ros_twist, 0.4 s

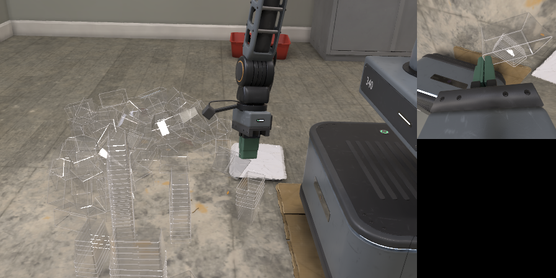R 398 -125 212, 3 24 -97, 34 -91 -21, 0. Camera 491 752 681, 0 -90 -44, -100 -1 2

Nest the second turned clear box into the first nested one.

twist: {linear: {x: -0.003, y: -0.002, z: -0.026}, angular: {x: -0.34, y: 0.60, z: -0.65}}
gripper: {position: 0.000}
